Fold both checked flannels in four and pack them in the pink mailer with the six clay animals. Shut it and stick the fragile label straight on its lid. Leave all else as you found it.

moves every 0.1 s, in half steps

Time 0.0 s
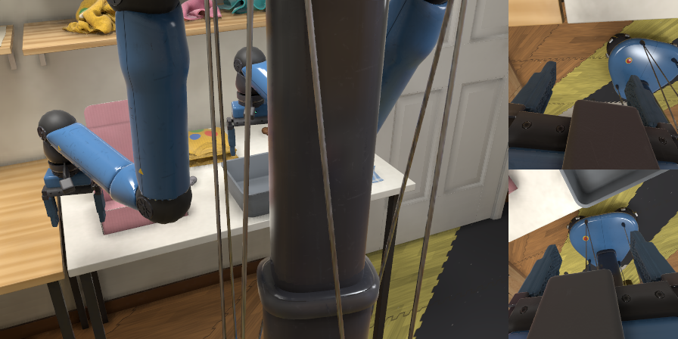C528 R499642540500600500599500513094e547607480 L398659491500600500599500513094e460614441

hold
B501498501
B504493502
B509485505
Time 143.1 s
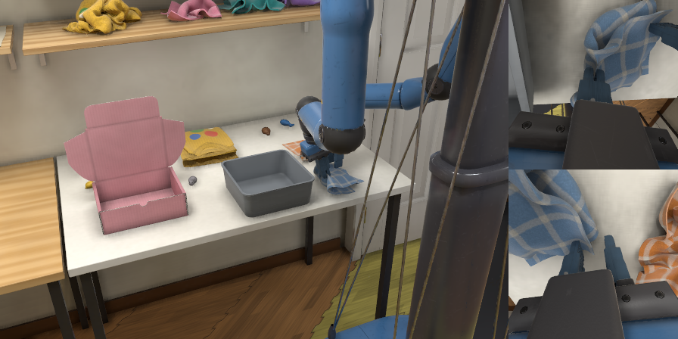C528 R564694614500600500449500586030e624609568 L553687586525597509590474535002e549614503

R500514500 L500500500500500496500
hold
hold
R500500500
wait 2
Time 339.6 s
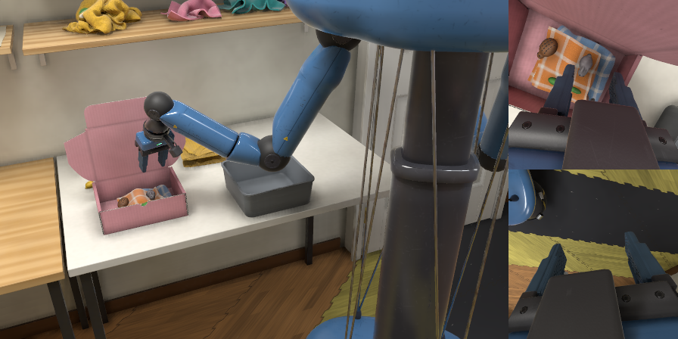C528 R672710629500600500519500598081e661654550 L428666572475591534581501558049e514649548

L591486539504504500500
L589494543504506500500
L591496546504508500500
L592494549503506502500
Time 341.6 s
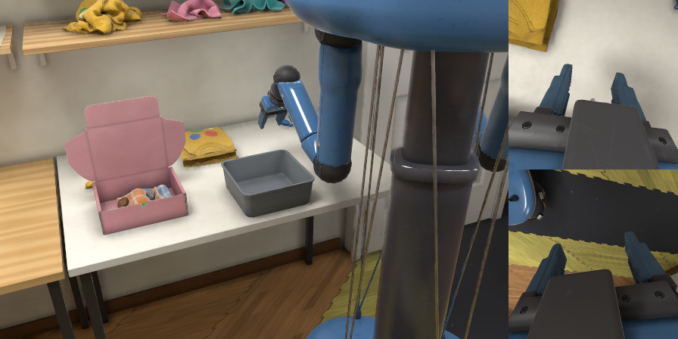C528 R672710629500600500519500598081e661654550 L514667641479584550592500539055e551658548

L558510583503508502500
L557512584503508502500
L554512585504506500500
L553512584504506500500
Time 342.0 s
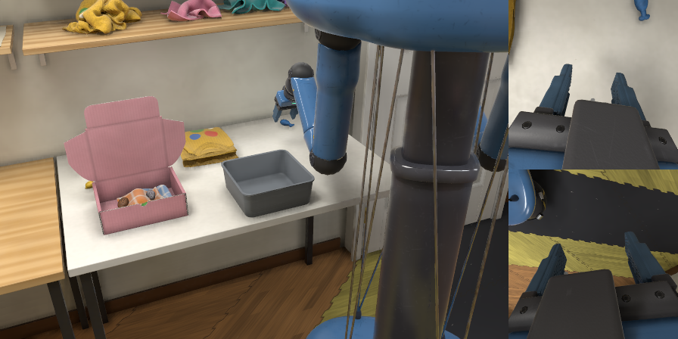C528 R672710629500600500519500598081e661654550 L527669660480583553594501534055e550657558

L551512583504506500500
L551514583
L549516582502504501500
L547518583
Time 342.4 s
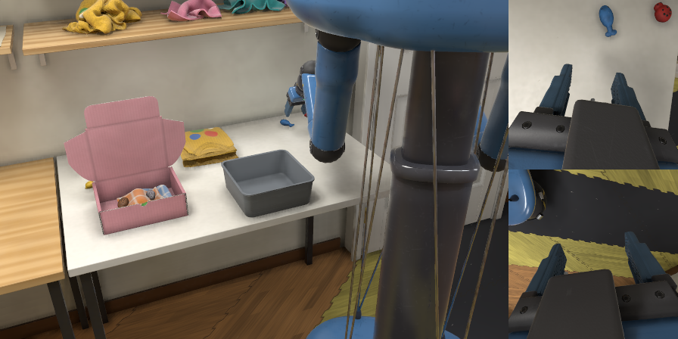C528 R672710629500600500519500598081e661654550 L538672678481581555595501531055e551654571

L546520585504502500500
L543522585
L540524586503502499500
L540526586503504499500
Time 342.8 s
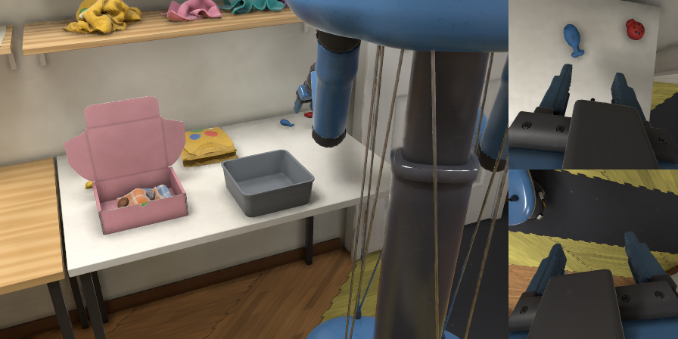C528 R672710629500600500519500598081e661654550 L548678697482580557595500530055e554649586

L538528585503502502500
L533526577503502502500
L529524570
L522520557503502499500
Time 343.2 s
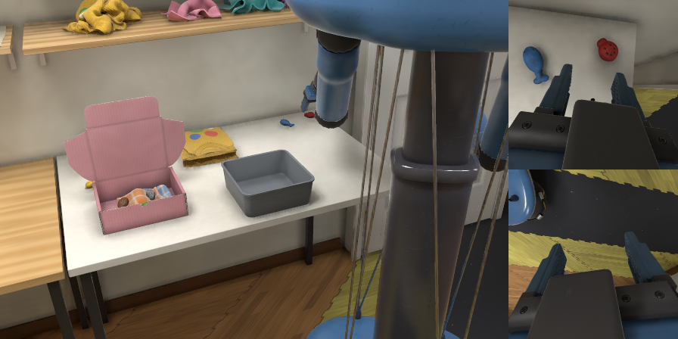C528 R672710629500600500519500598081e661654550 L556684714482579558596501529055e558640600

L515512541
L506506522
hold
hold
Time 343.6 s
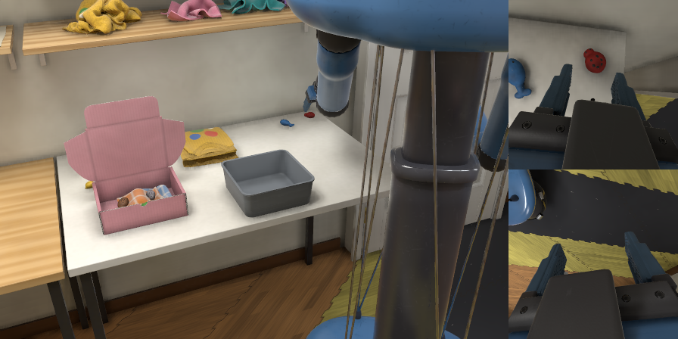C528 R672710629500600500519500598081e661654550 L558686720482579559596500528055e559635606

hold
L498512511
L497526521500498500500
L496530523500496500500
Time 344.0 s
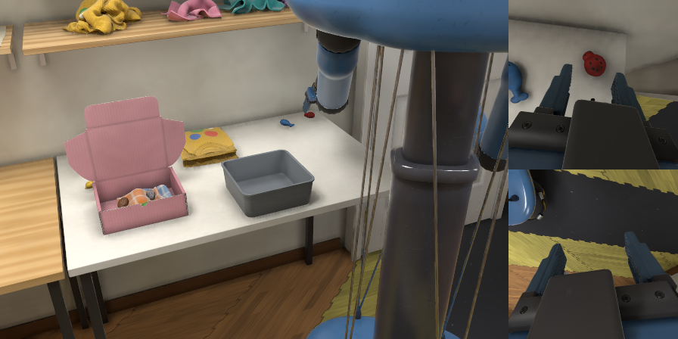C528 R672710629500600500519500598081e661654550 L557688722482579559596500529055e559632609

L496528523
L498528524500498500500
L497526521500498500500
L498514511
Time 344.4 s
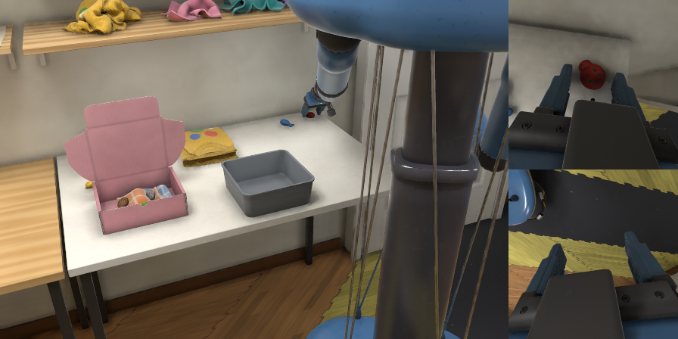C528 R672710629500600500519500598081e661654550 L557695727481579559595500531055e560622618

hold
hold
hold
L500500500
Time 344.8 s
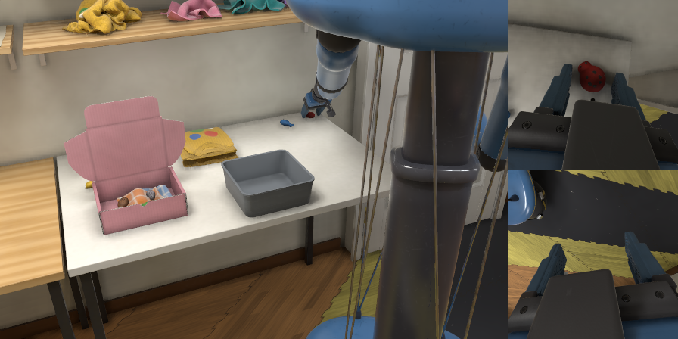C528 R672710629500600500519500598081e661654550 L557695728481579559595500531055e560621619

L500500500500500500497
hold
hold
L500500500500500500496
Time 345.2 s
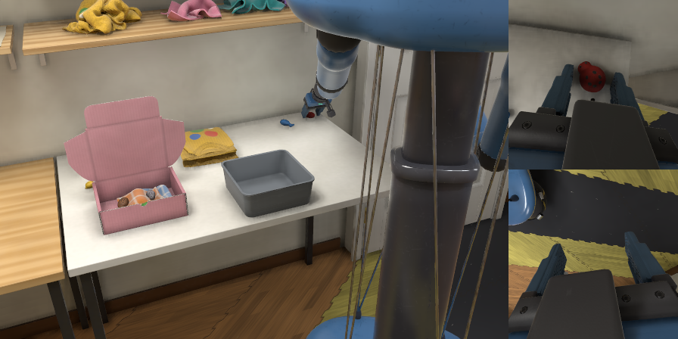C528 R672710629500600500519500598081e661654550 L557696728481579559595500531052e560621619

L500500500500500500497
L500498500
L500498500500500500497
hold
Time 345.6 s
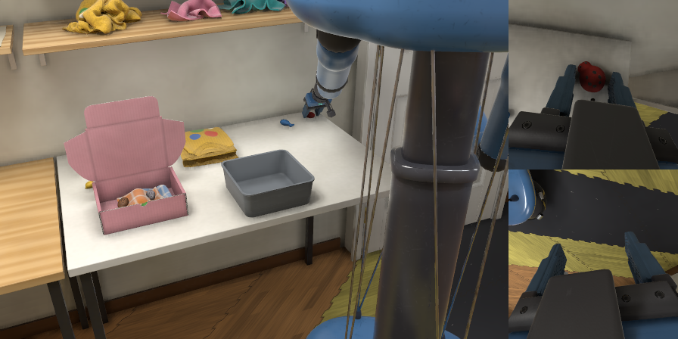C528 R672710629500600500519500598081e661654550 L557696728481579559595500531046e560620619

L500498500500500500497
hold
L500500500500500500497
hold
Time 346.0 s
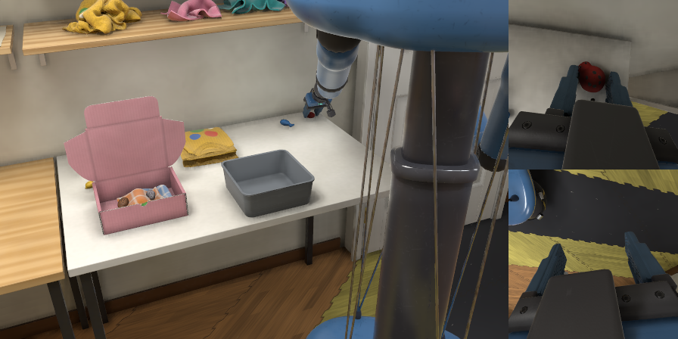C528 R672710629500600500519500598081e661654550 L557696728481579559595500531040e560620619

L500498500500500500497
hold
L499500497500500500497
hold
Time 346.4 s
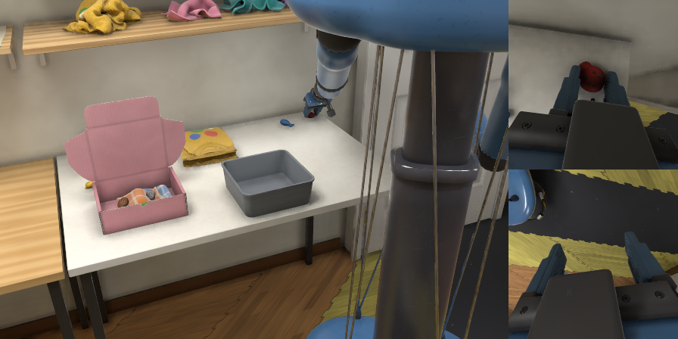C528 R672710629500600500519500598081e661654550 L557695728481579559595500531035e560620619

L500500500500500500497
L500500500
hold
hold
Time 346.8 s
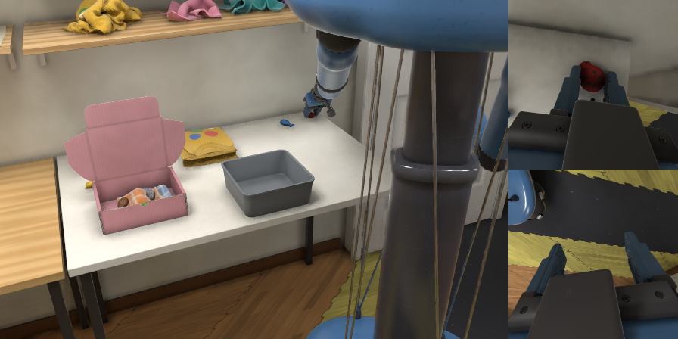C528 R672710629500600500519500598081e661654550 L557695728481579559595500531034e560621619

hold
hold
L499484490
L499468478
L500460465501498498500
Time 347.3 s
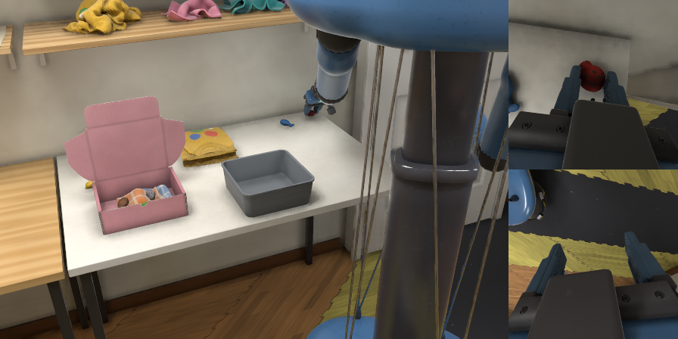C528 R672710629500600500519500598081e661654550 L556691725481579558595500531033e559627614

L499450451
L492450438498496499500
L485456431498494499500
L476462426497494501500
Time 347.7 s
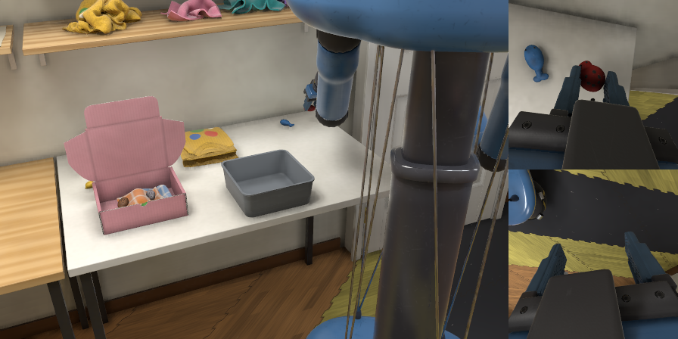C528 R672710629500600500519500598081e661654550 L554681710480579557594499534033e558640599

L466466420497494501500
L458468417498492499500
L454472413497492498500
L451476413496494500500
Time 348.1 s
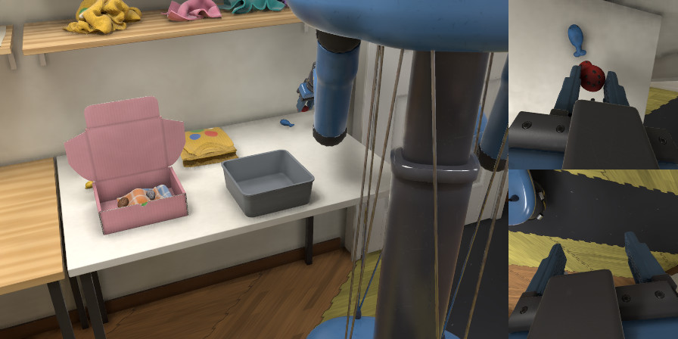C528 R672710629500600500519500598081e661654550 L545674692478581555592499539033e555649585

L447480413497492501500
L444482414498492499500
L446484415498492499500
L445486417497492501500
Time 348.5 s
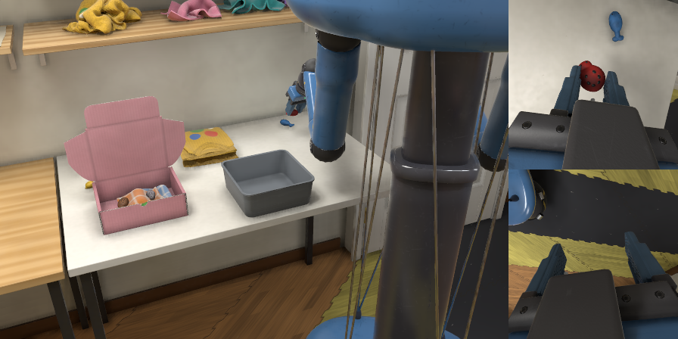C528 R672710629500600500519500598081e661654550 L533670673475581553590499544033e551654570

L445488419496490500500
L447488420497490498500
L447490420498490499500
L445490419498488499500
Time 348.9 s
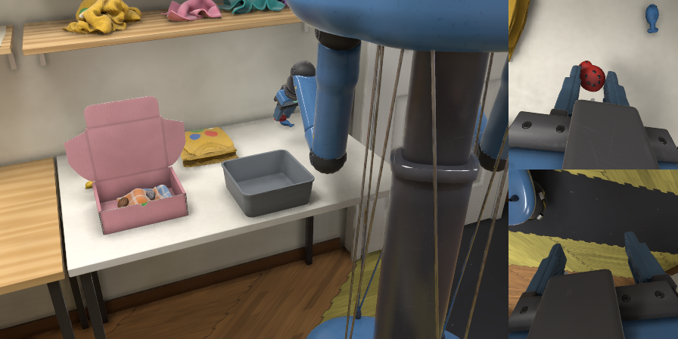C528 R672710629500600500519500598081e661654550 L522668655473583549587499550033e550657558

L444490418497488498500
L444492418496488500500
L443492420497488501500
L441492422498488499500
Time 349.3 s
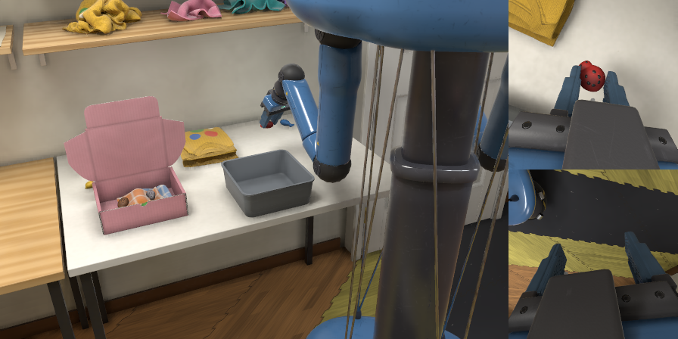C528 R672710629500600500519500598081e661654550 L509665637470584545582499557033e552658547

L439492422497488498500
L437492421497488498500
L436494423497488498500
L437496426497488501500
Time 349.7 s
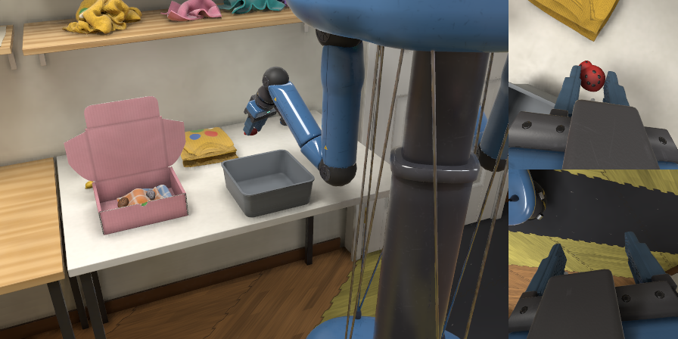C528 R672710629500600500519500598081e661654550 L496664620467585541577499564033e555658542

L436496428497488501500
L432496430497488498500
L428496433497488498500
L429498435496488500500
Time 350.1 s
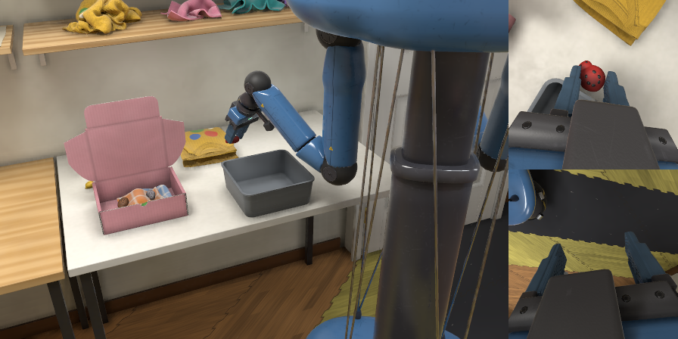C528 R672710629500600500519500598081e661654550 L481663604465586537571499570033e555658544

L428500437497486501500
L426500440498484499500
L423502441497480498500
L420504442497480498500
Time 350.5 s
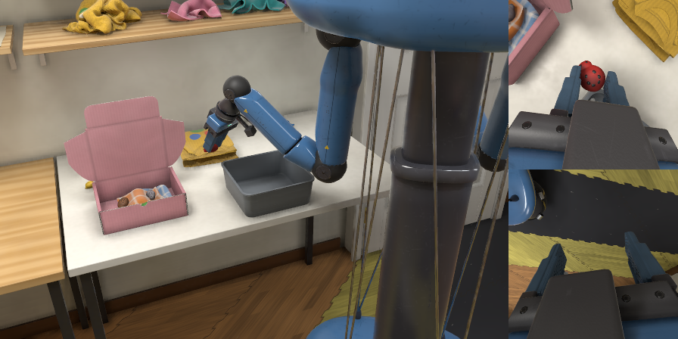C528 R672710629500600500519500598081e661654550 L465663591462587531562499579033e549658547

L418506443498480499500
L414506445498478499500
L413508447497478498500
L414508452497480498500
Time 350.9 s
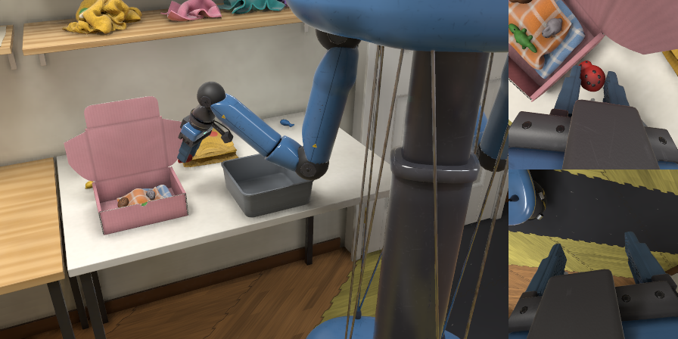C528 R672710629500600500519500598081e661654550 L446665579460589523549499587033e537656550

L415510455498480499500
L414514457498478499500
L414518461498478499500
L418524466498480499500
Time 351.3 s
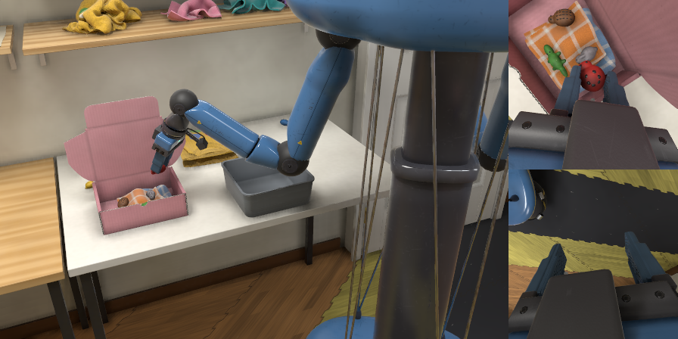C528 R672710629500600500519500598081e661654550 L428669570458589516535499594033e524653550

L425528470498482499500
L435528476498484499500
L450524482500486500500
L465518489500490500500
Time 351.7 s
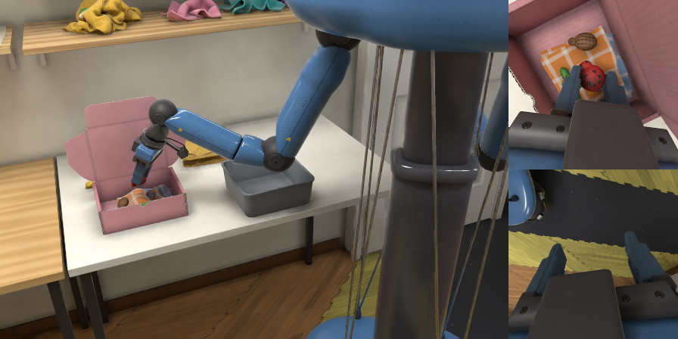C528 R672710629500600500519500598081e661654550 L415675565458590511524499597033e515650550

L482508494
L496500500
hold
hold
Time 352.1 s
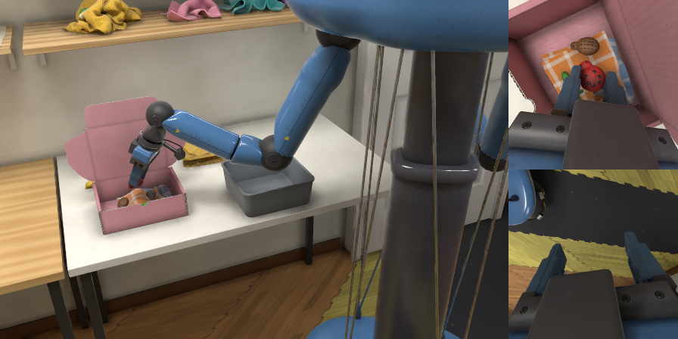C528 R672710629500600500519500598081e661654550 L414676565458590511523500597033e513649550

L500500500
hold
L499500502
L499500502
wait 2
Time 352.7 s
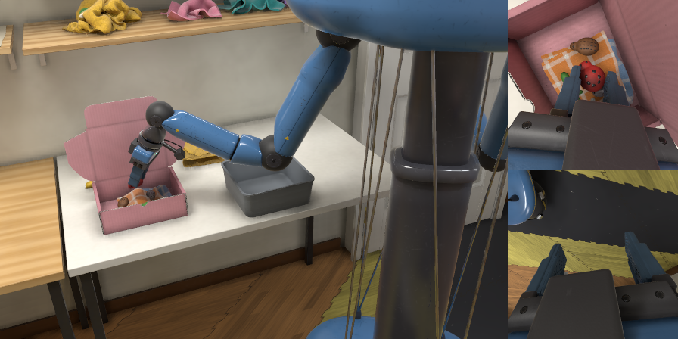C528 R672710629500600500519500598081e661654550 L413676565458590511523500597033e513649550

L497506501499494502500
L494514503499486502500
L493522505500480500500
L493526505500478500500
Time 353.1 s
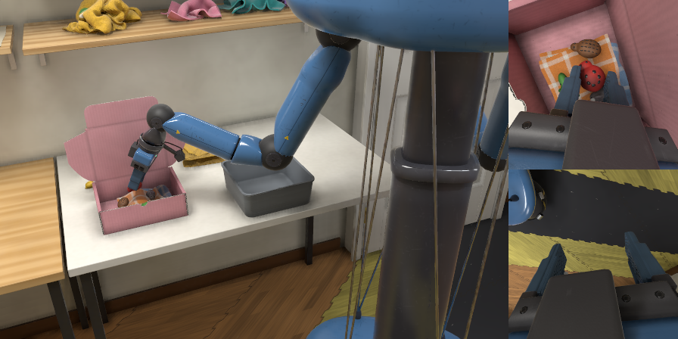C528 R672710629500600500519500598081e661654550 L412680566456590505512500599033e514649551

L494528503500480500500
L496528502500486500500
L499526502500492500500
L500524500500496500500
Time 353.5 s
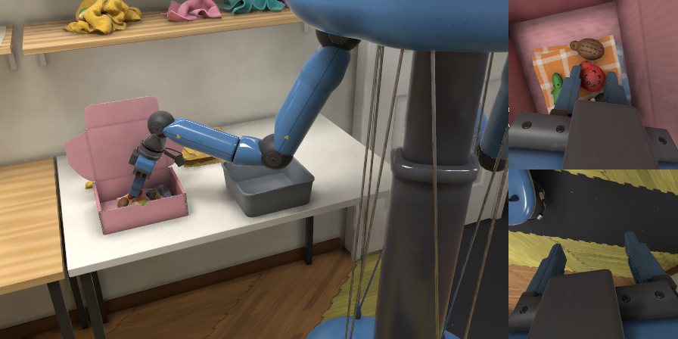C528 R672710629500600500519500598081e661654550 L411686566456590501502500600033e514649552

L500520500500498500500
L500514500499498502500
L500508500
L500502500
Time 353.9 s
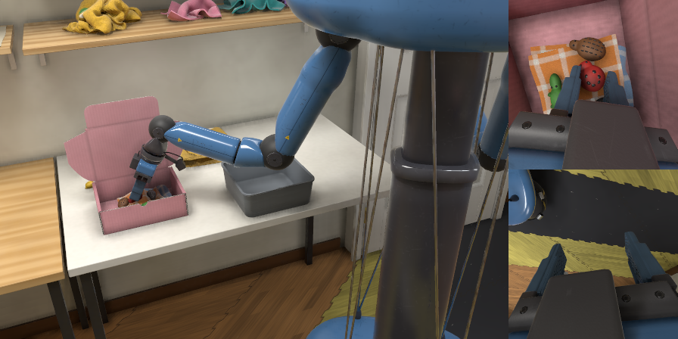C528 R672710629500600500519500598081e661654550 L411689566456590500501501600033e515649553

hold
hold
L500500500501500498500
L500500500501500498506
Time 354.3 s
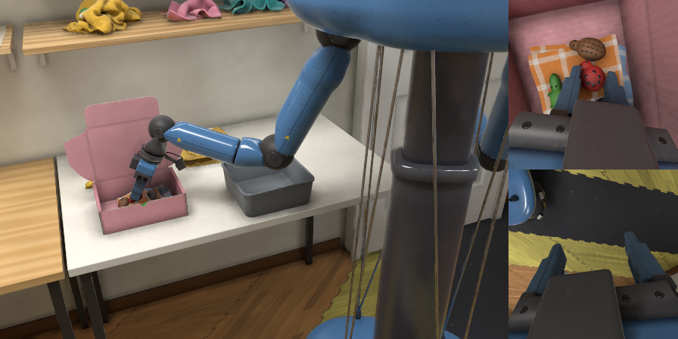C528 R672710629500600500519500598081e661654550 L411689566456590500501500600033e515649553

L500498500
L500492500501500498510
L506472497501504498500
L514452496500510500505
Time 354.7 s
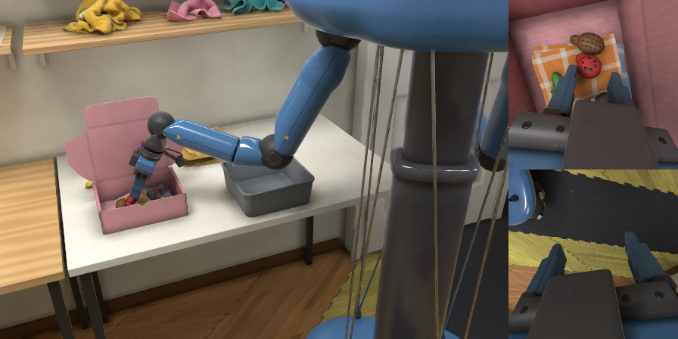C528 R672710629500600500519500598081e661654550 L412684566457590502504500600045e514649552

L526438499502514501500
L537434503502518501500
L559440514499522502500
L577448527499524502503
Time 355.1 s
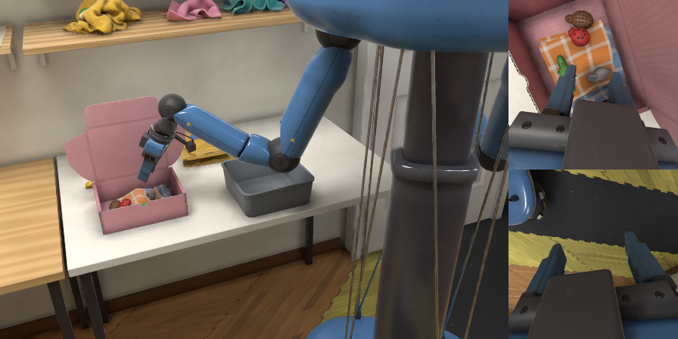C528 R672710629500600500519500598081e661654550 L423671568456589508518500598048e519651551

L588460535500526500500
L592470540500528500500
L590482544502526501500
L588490544502524501500
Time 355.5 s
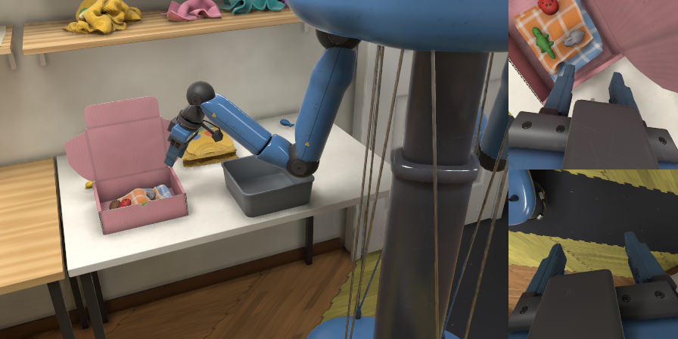C528 R672710629500600500519500598081e661654550 L443665577457589517537500593048e531655551

L587494549502524501500
L589494554502524501503
L588496559500524500500
L585498561500522500504
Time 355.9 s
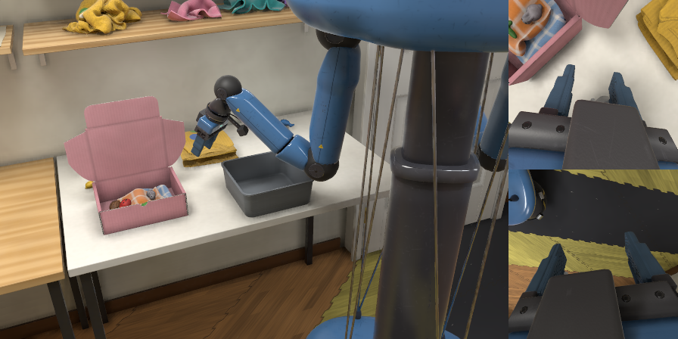C528 R672710629500600500519500598081e661654550 L462663589460588525553500585048e544657549

L584498563502522501500
L580498565502524501500
L576500568503520499500
L573502568501516498500
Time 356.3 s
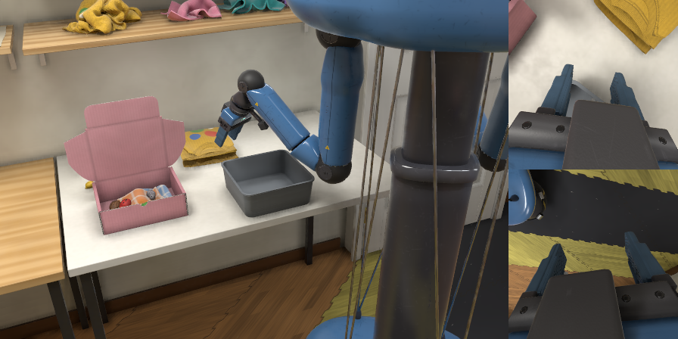C528 R672710629500600500519500598081e661654550 L479663603464588531565500576052e552658546

L571504572499512497500
L569506575499510497500
L567506579499510497500
L565508582499510497500
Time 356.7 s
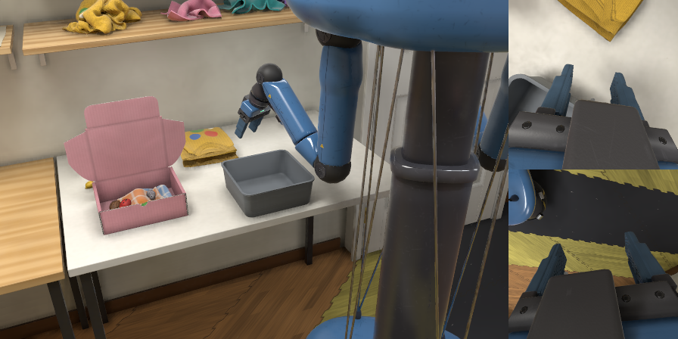C528 R672710629500600500519500598081e661654550 L494664620467589533571500571052e552658546

L563508586501510498500
L562510587501510498500
L560512588499510497500
L557512589499510497500
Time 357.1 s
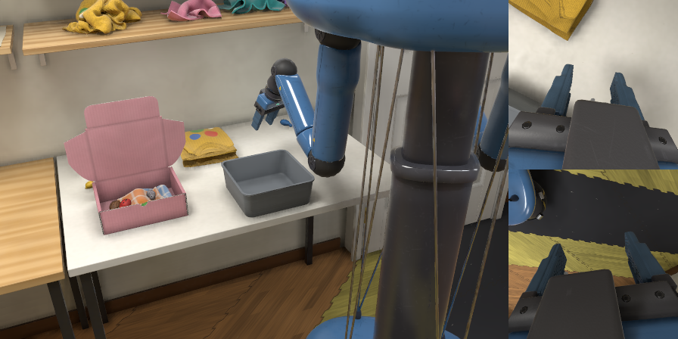C528 R672710629500600500519500598081e661654550 L507666639470589534576500565052e549657554

L556512591499510497500
L551514590498508499503
L547514590499508497500
L543514590499510497500
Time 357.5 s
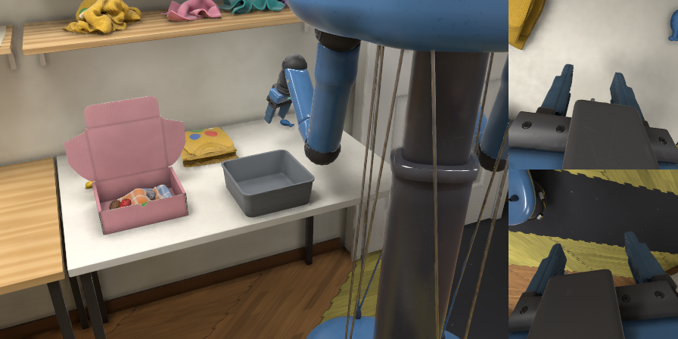C528 R672710629500600500519500598081e661654550 L518669659474590535580500560052e547655567

L539516588499508497500
L537518587499504497503
L535522587498502496500
L531526590
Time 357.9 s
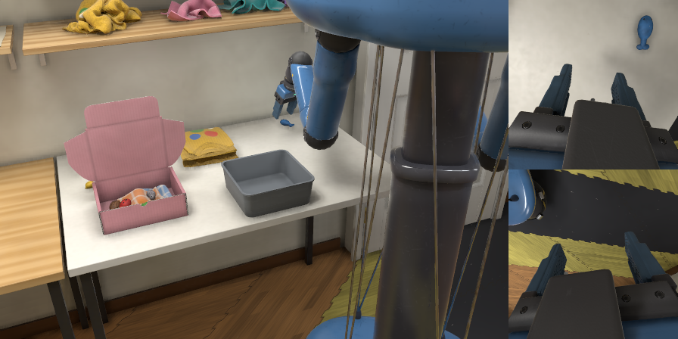C528 R672710629500600500519500598081e661654550 L526674678477591534581500558055e548650582

L526530590497500498500
L525532589497500498500
L520530584499500497500
L517528575499500497500
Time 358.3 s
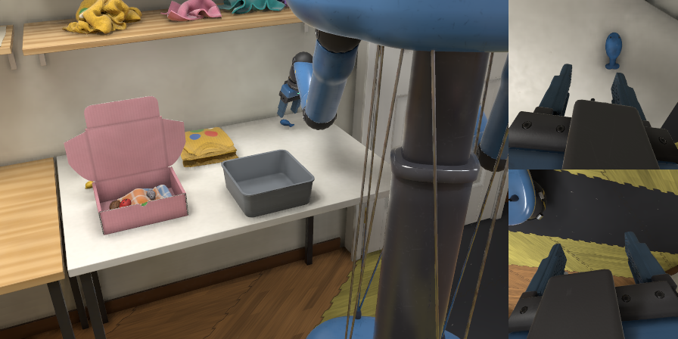C528 R672710629500600500519500598081e661654550 L531681697478592531581500558055e549641598

L511524560499500497500
L507518543
L505510524
L500502507500502500500
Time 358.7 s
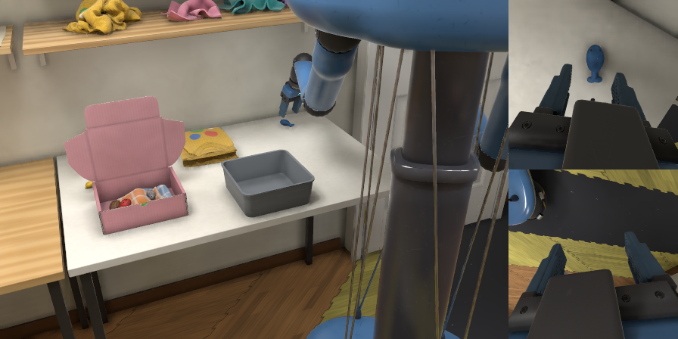C528 R672710629500600500519500598081e661654550 L533684704478593531581500558055e549634607

hold
hold
L496516507500496500497
L492530514500492500496
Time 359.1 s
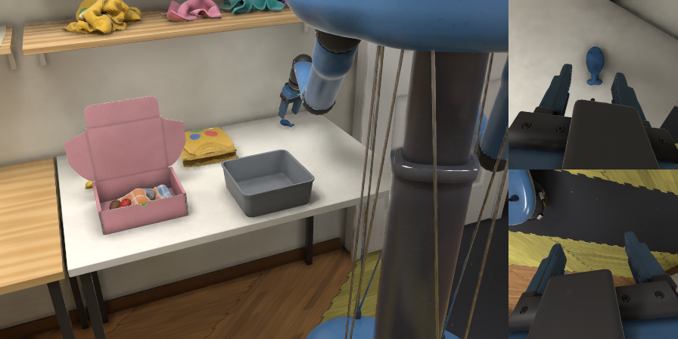C528 R672710629500600500519500598081e661654550 L532687705478593530581500559055e549634608

L491534516500490500500
L491534516500490500500
L489534515500490500500
L489532515503492499500
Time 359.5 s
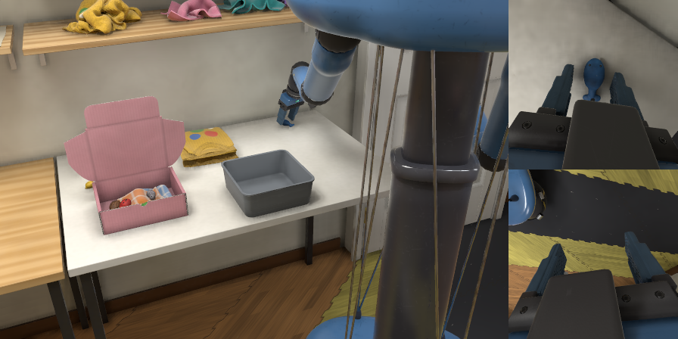C528 R672710629500600500519500598081e661654550 L529695709476593528576500565051e548628613

L495518509503496499500
L499504502500498500500
hold
hold
hold
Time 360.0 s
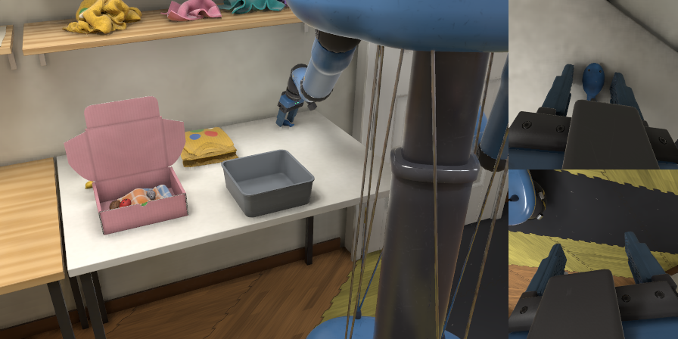C528 R672710629500600500519500598081e661654550 L529696710475593528575500566051e548626615

L500500500
L500500500500500500497
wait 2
L500498500500500500496
hold
L500500500500500500497
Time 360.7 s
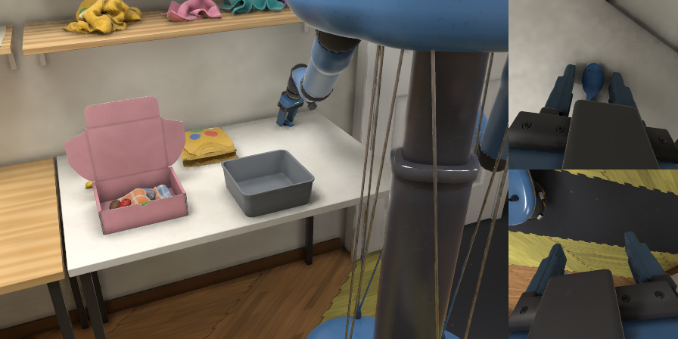C528 R672710629500600500519500598081e661654550 L529696710475593528575500566047e548626615

hold
L500500500500500500497
hold
L501498498500500500497
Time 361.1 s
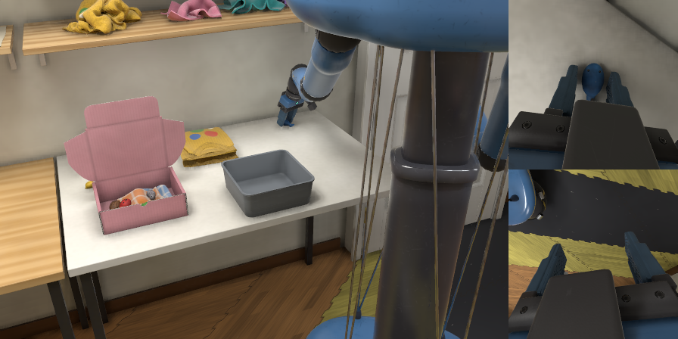C528 R672710629500600500519500598081e661654550 L529696710475593528575500566041e548626615

hold
L500500500500500500497
hold
L498500499500500500497
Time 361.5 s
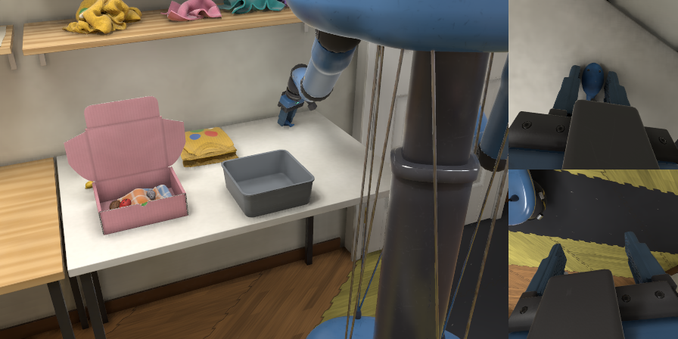C528 R672710629500600500519500598081e661654550 L529696710475593528575500566035e548626615

hold
L500498500500500500497
L500498500
L500498500500500500497
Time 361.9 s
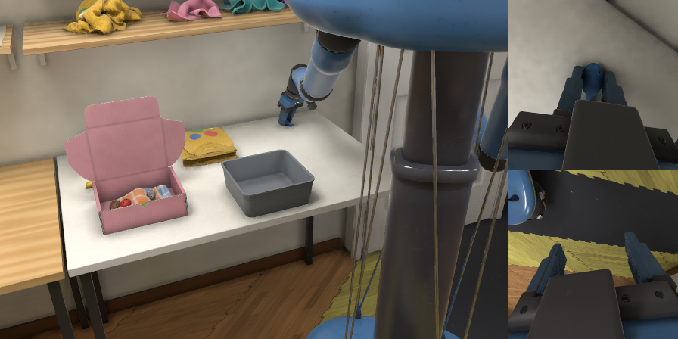C528 R672710629500600500519500598081e661654550 L529696710475593528575500566029e548626615

hold
hold
L501500498
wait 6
L501498498
